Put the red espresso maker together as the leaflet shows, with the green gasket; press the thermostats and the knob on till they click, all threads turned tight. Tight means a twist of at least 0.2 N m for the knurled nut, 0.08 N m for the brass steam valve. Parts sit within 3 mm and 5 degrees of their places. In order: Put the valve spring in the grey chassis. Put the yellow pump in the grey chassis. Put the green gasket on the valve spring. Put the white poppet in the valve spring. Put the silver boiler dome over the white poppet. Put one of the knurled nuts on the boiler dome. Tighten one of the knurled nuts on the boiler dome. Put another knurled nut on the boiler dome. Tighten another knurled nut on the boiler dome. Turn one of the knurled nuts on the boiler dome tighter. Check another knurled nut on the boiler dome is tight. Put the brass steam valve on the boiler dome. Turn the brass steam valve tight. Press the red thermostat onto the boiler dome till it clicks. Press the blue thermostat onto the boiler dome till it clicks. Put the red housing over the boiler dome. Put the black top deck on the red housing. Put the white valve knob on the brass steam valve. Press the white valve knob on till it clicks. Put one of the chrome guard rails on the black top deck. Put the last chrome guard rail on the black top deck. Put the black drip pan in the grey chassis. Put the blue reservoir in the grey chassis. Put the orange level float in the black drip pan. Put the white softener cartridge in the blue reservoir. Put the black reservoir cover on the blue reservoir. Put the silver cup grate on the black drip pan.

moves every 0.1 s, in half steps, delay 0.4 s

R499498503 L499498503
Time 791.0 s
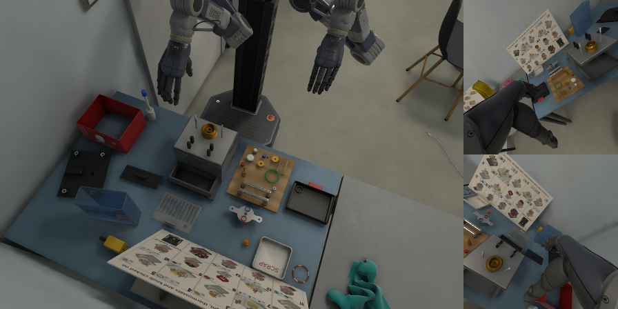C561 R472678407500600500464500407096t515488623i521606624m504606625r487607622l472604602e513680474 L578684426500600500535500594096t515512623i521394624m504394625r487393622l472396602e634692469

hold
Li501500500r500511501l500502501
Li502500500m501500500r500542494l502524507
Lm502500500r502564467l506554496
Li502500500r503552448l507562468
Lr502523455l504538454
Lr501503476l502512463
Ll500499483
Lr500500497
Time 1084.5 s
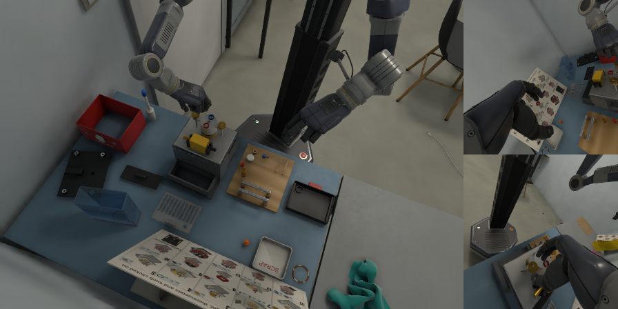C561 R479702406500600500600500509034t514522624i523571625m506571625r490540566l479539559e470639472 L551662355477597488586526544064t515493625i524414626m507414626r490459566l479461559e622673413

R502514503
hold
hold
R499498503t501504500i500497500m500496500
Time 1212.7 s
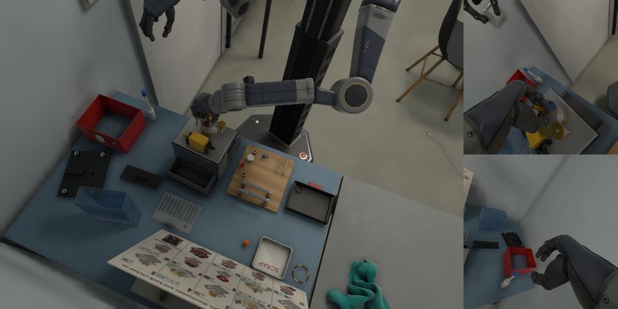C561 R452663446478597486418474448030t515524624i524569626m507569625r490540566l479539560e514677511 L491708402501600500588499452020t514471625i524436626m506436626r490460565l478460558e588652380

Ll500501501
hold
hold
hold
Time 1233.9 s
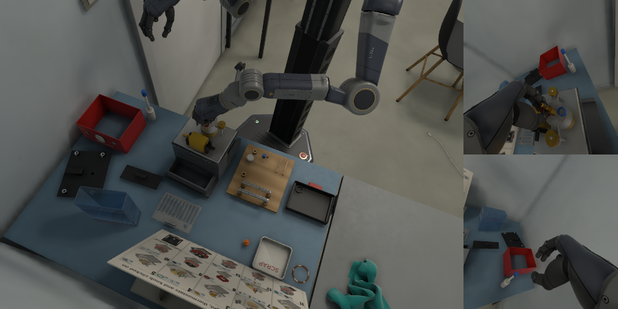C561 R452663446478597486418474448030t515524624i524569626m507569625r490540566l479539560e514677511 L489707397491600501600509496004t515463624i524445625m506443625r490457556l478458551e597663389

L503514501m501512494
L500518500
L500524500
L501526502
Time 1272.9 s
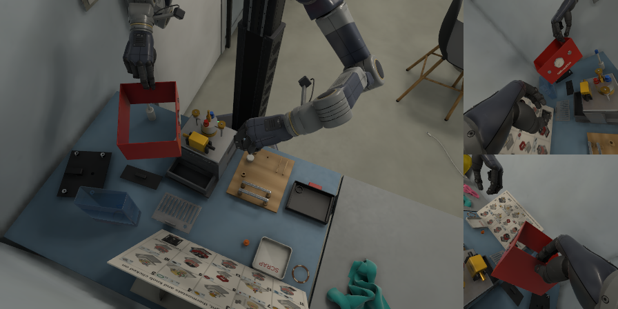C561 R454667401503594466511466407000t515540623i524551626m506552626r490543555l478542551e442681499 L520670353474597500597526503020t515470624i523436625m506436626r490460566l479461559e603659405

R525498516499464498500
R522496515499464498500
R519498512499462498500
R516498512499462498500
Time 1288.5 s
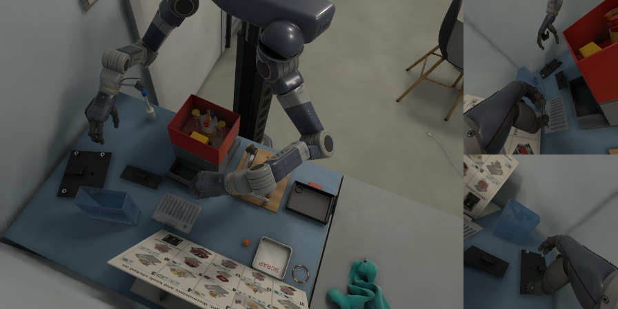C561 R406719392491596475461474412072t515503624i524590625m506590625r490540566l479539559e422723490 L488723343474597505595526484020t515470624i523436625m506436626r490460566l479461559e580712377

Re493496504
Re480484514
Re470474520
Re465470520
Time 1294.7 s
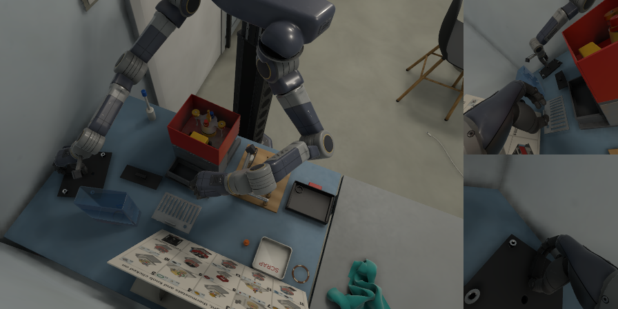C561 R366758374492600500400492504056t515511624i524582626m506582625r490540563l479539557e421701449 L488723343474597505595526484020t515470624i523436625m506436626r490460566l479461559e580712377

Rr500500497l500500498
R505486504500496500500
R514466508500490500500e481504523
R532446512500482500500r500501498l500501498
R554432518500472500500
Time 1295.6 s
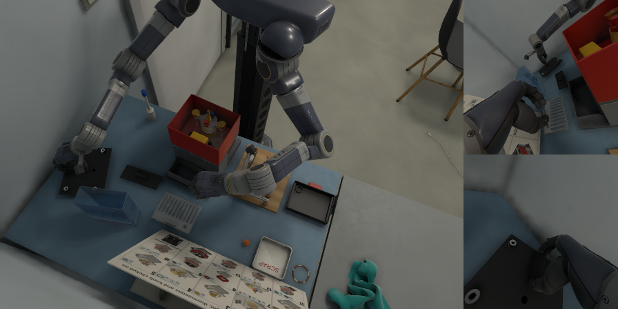C561 R373748376492600499401491490056t515511624i524582626m507582625r491541557l479541551e417705458 L488723343474597505595526484020t515470624i523436625m506436626r490460566l479461559e580712377

R569436521501466497500r500502499e486500524
R554450518502474499500e491496512
R536466512502482499500
hold
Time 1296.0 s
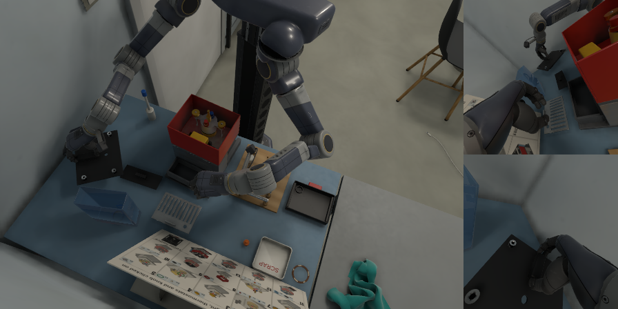C561 R390732381492600496408491462055t515511624i524582626m507582625r490541556l478542551e414709468 L488723343474597505595526484020t515470624i523436625m506436626r490460566l479461559e580712377

R502494503
hold
hold
hold
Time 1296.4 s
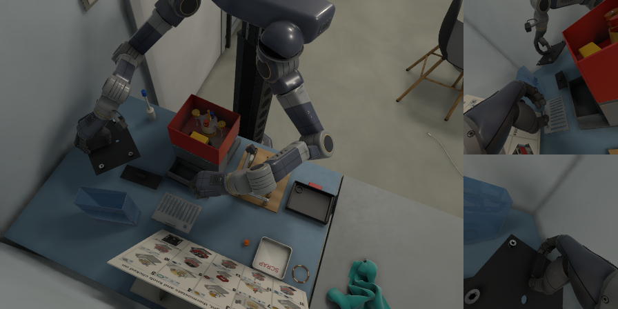C561 R398725383492600496414492450055t515511624i524582626m507582625r490543556l478542550e413709470 L488723343474597505595526484020t515470624i523436625m506436626r490460566l479461559e580712377

R501496502
R501492502 L501492502
R501482502e500482500 L501482502e498482497
R501468502e500468500 L499470503e499468498
R500456504e500460500 L500460504e499460498
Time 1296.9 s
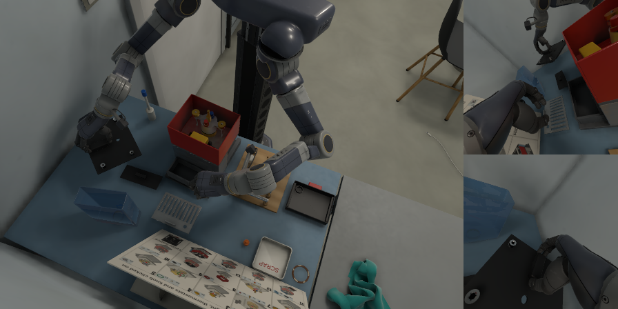C561 R398725383493600496414492450055t515511624i524582626m507582625r490543556l478542550e413709470 L488723343474597505595526484020t515470624i523436625m506436626r490460566l479461559e580712377

R500450504e498456497 L502450503e499456494
R501450502e498456497 L501450502e499456494
R501456502e499458498 L499458503e498460497
R499460503e500460500 L499460503e497460499
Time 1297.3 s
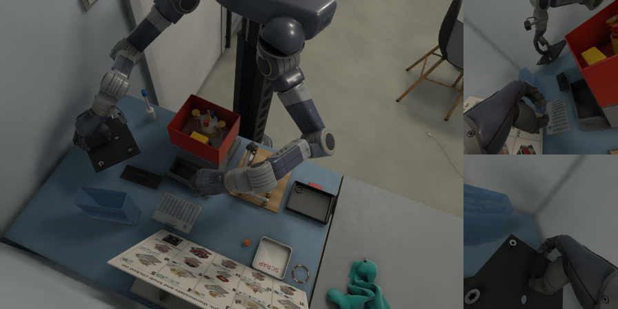C561 R398719383493600496414492450055t515511624i524582626m507582625r490543556l478542550e413703469 L488717343475597505595526484020t515470624i523436625m506436626r490460566l479461559e580706377

R499458503e500458500 L499458503e497460499
R502454503e499458498 L502454503e498458497
R502456503e499460498 L502458503e499460498
R502460503e500460500 L501462502e499460498
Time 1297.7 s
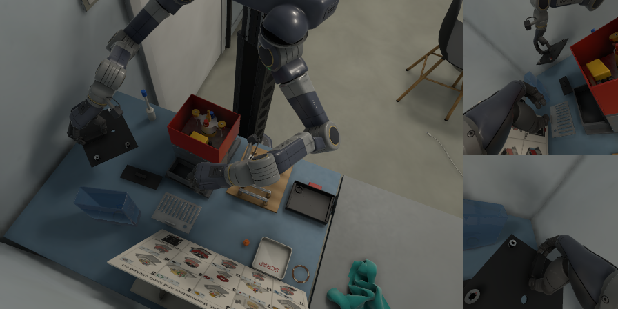C561 R398709383493600496414492450055t515511624i524582626m507582625r490543556l478542550e413693469 L488707343475597505595526484020t515470624i523436625m506436626r490460566l479461559e580696376

R499460503e500460500 L499462503e497460499
R499458503e500458500 L500458504e499460498
R501458502e499458498 L500458504e499460498
R502458503e499460498 L501460502e499460498
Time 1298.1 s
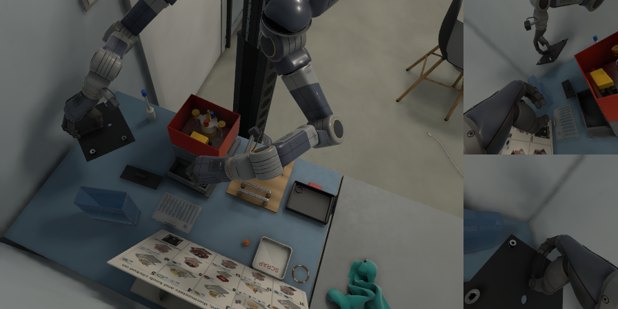C561 R398699383493600496414492450055t515511624i524582626m507582625r490543556l478542550e413684469 L488698343474597505595526484020t515470624i523436625m506436626r490460566l479461559e580687376

R500460504e500460500 L501460502e499460498
R500464504e501462502 L500464504e498462501
R499472503e502466503 L500474504e498466504
R499484503 L501486502
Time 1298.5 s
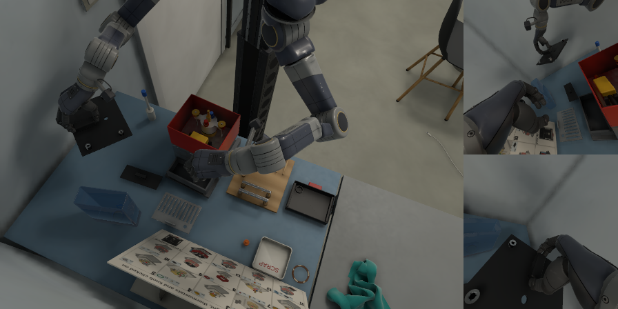C561 R398691383493600496414492450055t515511624i524582626m507582625r490543556l478542550e413675469 L488689343474597505595526484020t515470624i523436625m506436626r490460566l479461559e580678377

L501494502
hold
R501494502
hold
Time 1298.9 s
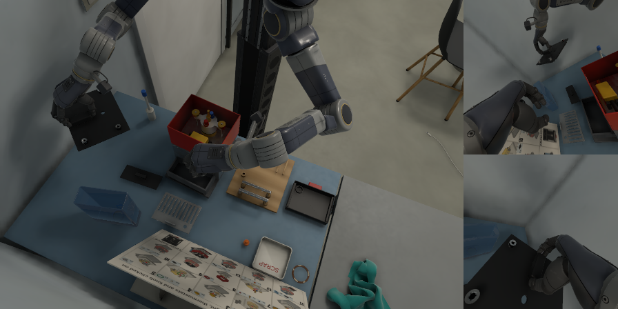C561 R398685383493600496414492450055t515511624i524582626m507582625r490543556l478542550e413669470 L488683343474597505595526484020t515470624i523436625m506436626r490460566l479461559e580672377

hold
B498503500
B491511500
R504496502 B481521500
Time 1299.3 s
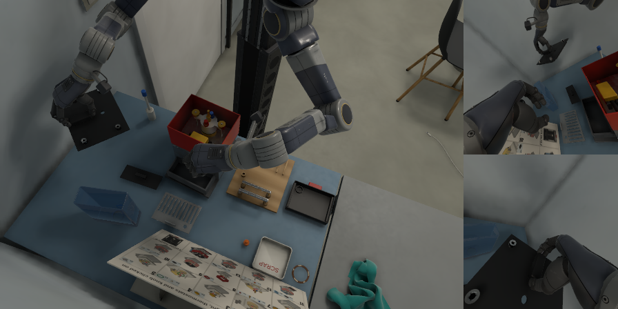C561 R398685383493600496414492450055t515511624i524582626m507582625r490543556l478542550e413669470 L488683343474597505595526484020t515470624i523436625m506436626r490460566l479461559e580672377

B473531501
B467539501
B463543501
B461545501
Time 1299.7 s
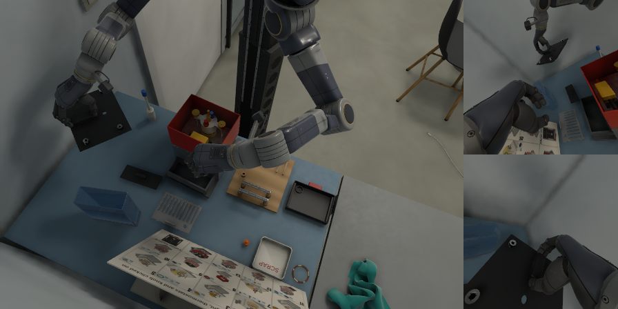C561 R404686383494600496414493450055t515511624i524582626m507582625r490543556l478542550e419669469 L495683343475597504595525484020t515470624i523436625m506436626r490460566l479461559e586672377

B462544501
B466540501
B472533501
B479524500
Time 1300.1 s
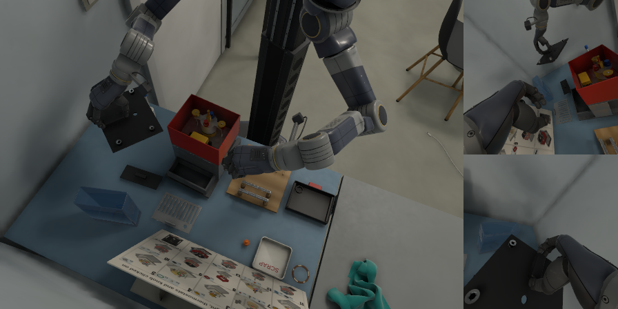C561 R430685381493600496414492449055t515511624i524582626m507582625r490543556l478542550e444669468 L520683341474597504595526485020t515470624i523436625m506436626r490460566l479461559e611672376

B487515500
hold
hold
hold
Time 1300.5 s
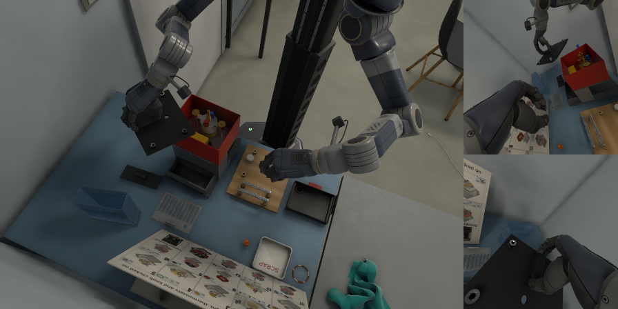C561 R450685379492600496414492449055t515511624i524582626m507582625r490543556l478542550e464669466 L540683339474596505595526485020t515470624i523436625m506436626r490460566l479461559e631672374

hold
hold
hold
hold
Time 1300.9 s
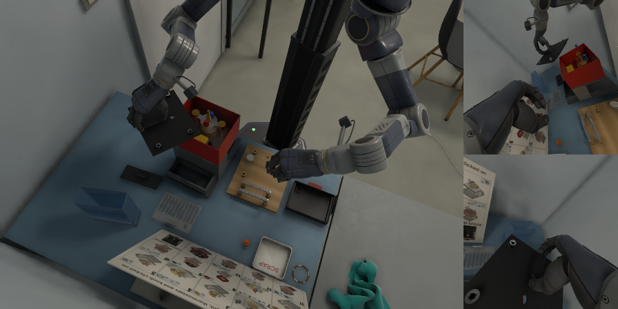C561 R449686380493600496414492449055t515511624i524582626m507582625r490543556l478542550e465669466 L540683340475597504595526485020t515470624i523436625m506436626r490460566l479461559e633672374

hold
hold
hold
R519498510500492500500
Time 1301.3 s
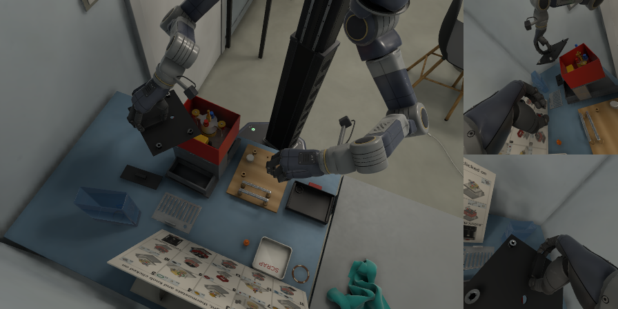C561 R451685379493600496414492449055t515511624i524582626m507582625r490543556l478542550e465669466 L542683339474597504595526485020t515470624i523436625m506436626r490460566l479461559e633672375

R543498515500482500500
R558498518500474500500
R564498519500470500500
R565500521499468498500
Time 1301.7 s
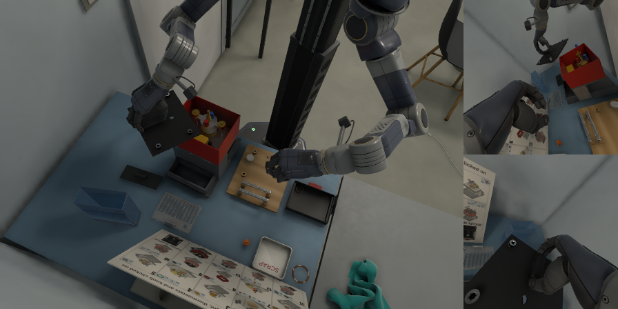C561 R452685380493600496415492447055t515511624i524582626m507582625r490543556l478542550e466670467 L541683339475597504595526485020t515470624i523436625m506436626r490460566l479461559e633672374

R566500520499468498500e506514522
R566500520500468500500e504510519
R566504520502468499500e507514517
R558514518501470497500e512518521
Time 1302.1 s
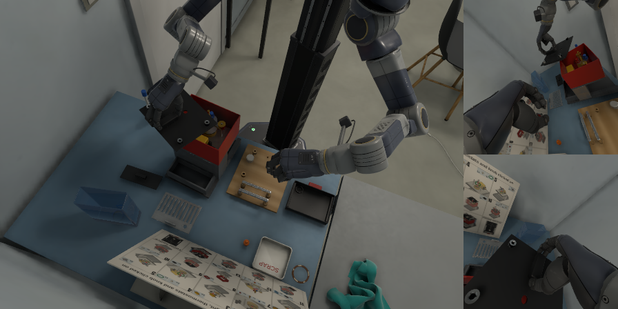C561 R468685384494600494431491428055t515511624i524582626m507582625r490543556l478542550e468674472 L541683339474597504595526485020t515470624i523436625m506436626r490460566l479461559e633672374

R547524515499474498500e513520527
R527524510500484500500
R508520507
R500512504
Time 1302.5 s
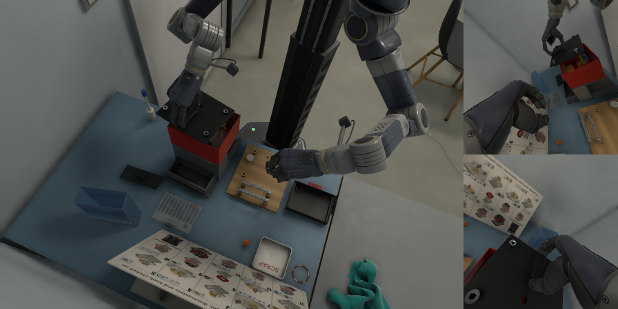C561 R481688387496600492450491414055t515511624i524582626m507582625r490543556l478542550e470678476 L541683339474597505595526485020t515470624i523436625m506436626r490460566l479461559e633672374

hold
hold
R501496502
hold
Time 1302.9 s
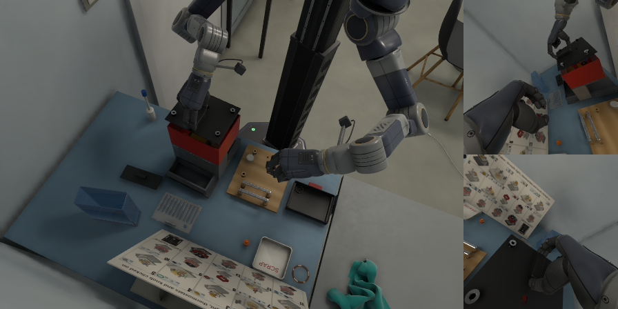C561 R483692388496600492454492411055t515511624i524582626m507582625r490543556l478542550e472681480 L541683339474597504595526485020t515470624i523436625m506436626r490460566l479461559e633672374

hold
hold
R499500503
R499502503501500497500
R499504503
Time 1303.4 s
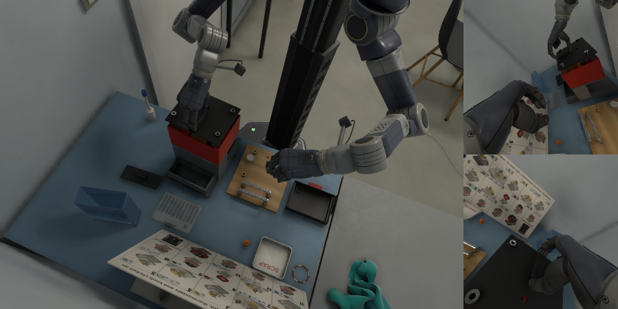C561 R483692388496600493454492411055t515511624i524582626m507582625r490543556l478542550e472681480 L541683339474597504595526485020t515470624i523436625m506436626r490460566l479461559e633672374

R499506503
R499508503502502499500
R499508503
R501506502
R501506502
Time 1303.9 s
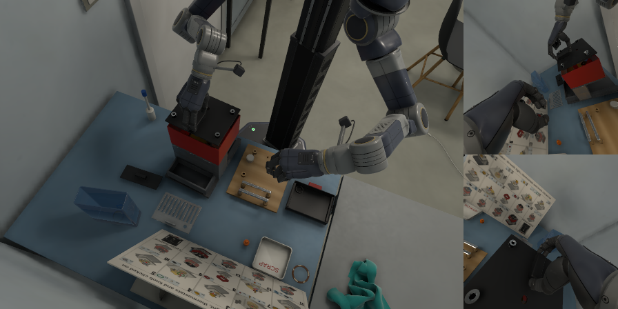C561 R483693388497600493454492411055t515511624i524582626m507582625r490543556l478542550e472681480 L541683339474597504595526485020t515470624i523436625m506436626r490460566l479461559e633672374

R502508503
R500508504
R500506504
R499506503
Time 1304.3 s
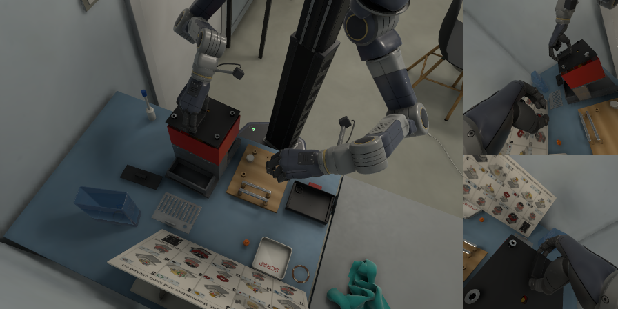C561 R483695388498600494453493412055t515511624i524582626m507582625r490543556l478542550e473682481 L541683339474597504595526485020t515470624i523436625m506436626r490460566l479461559e633672374

R499508503
R499508503
R500506504
R500506504t501530494i500485498m499486497
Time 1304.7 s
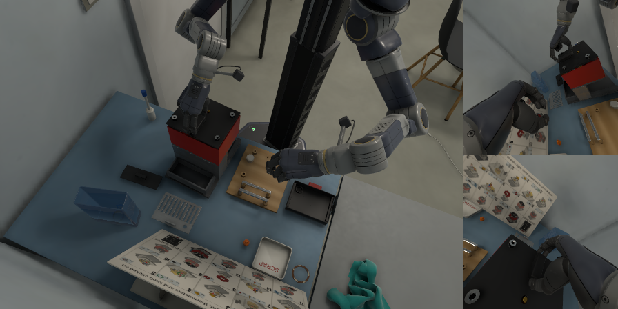C561 R483698388498600494453493412055t515511624i524582626m507582625r490543556l478542550e474683482 L541683339474597504595526485020t515470624i523436625m506436626r490460566l479461559e633672374

R499498503
hold
hold
hold
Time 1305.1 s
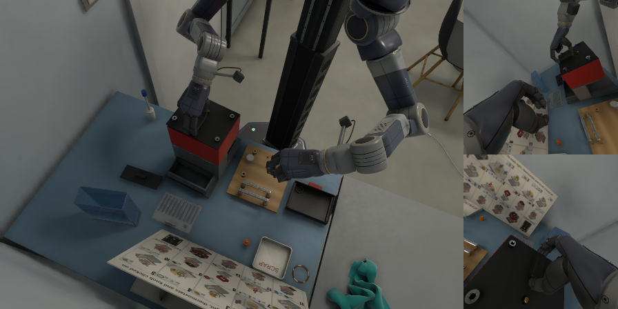C561 R483698388497600493453493412055t515512624i524582626m507582625r490543556l478542550e475683482 L541683339474597504595526485020t515470624i523436625m506436626r490460566l479461559e633672374

hold
hold
hold
R498500501
R498500497
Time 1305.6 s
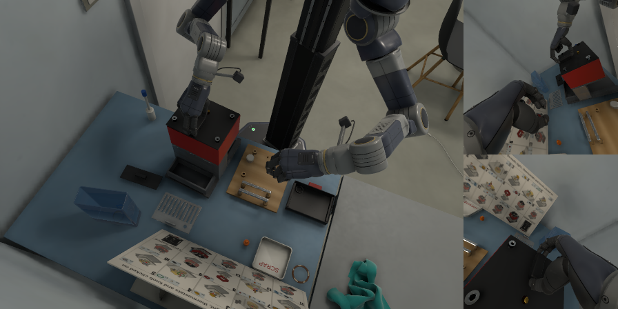C561 R483698388498600494453493412055t515511624i525582626m507582625r490543556l478542550e475683482 L541683339474597504595526485020t515470624i523436625m506436626r490460566l479461559e633672374

R501502497
R503502501
R505502504
R506500506
R503500510
R501502511
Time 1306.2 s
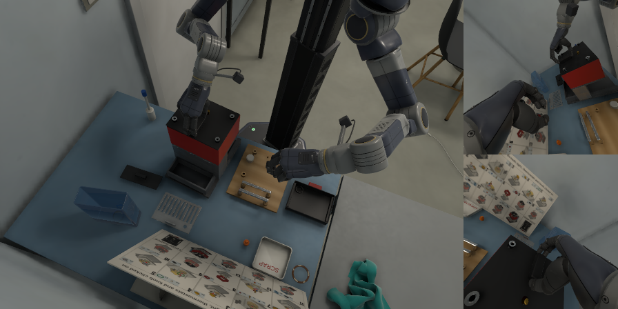C561 R483699387498600494453493412055t514511624i525581625m506581625r490543556l478542550e475683481 L541683340474597504595526485020t515470624i523436625m506436626r490460566l479461559e633672374

R499504510t503531494
R495504507
R494502506
R490502503500500500500
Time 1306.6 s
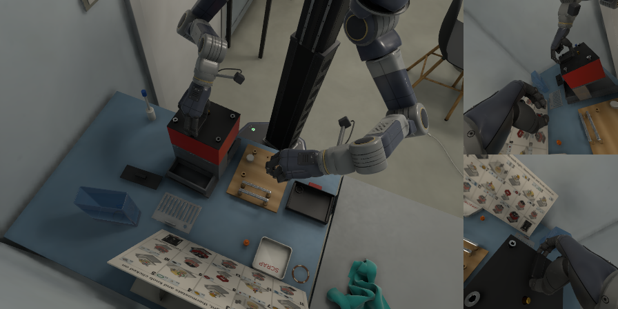C561 R484699388498600493453493412055t514511624i525581625m506581625r490543556l478542550e476684483 L541683339474597504595526485020t515470624i523436625m506436626r490460566l479461559e633672374

R491504500
R492502498
R495502496
R497502495
